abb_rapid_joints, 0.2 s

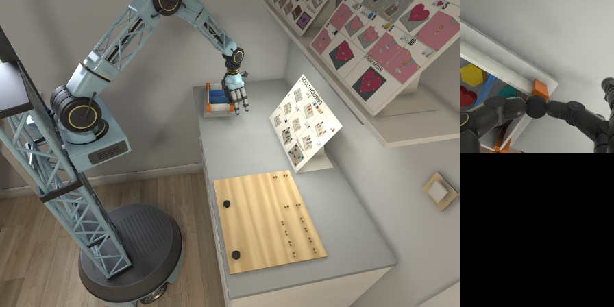R joints -5 49 0 90 1 42 96, 799 66 84, 0 0 -100, -2 -100 0, 24, tips 0 -26 158, 30 97 176, 0 21 160, -30 95 177. Torso joints 599. Camera 50 -967 966, 41 57 -71, 82 -57 1
MoveAbsJ [-5.4,48.6,-0.5,89.7,0.6,41.7,95.8], vmax, fine, tool0;
g_MoveTo 23.7;
Set_thumb [0.0,-26.1,158.2];
Set_index [30.3,97.3,175.7];
Set_middle [0.0,21.0,159.6];
Set_ring [-30.3,94.7,176.6];
Set_torso [598.9];

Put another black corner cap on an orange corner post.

MoveAbsJ [-5.0,48.7,-0.2,89.7,0.8,41.8,95.4], vmax, fine, tool0;
g_MoveTo 9.2;
Set_thumb [0.0,-21.4,156.4];
Set_index [30.3,97.7,175.5];
Set_middle [0.0,14.0,156.7];
Set_ring [-30.3,95.4,176.0];
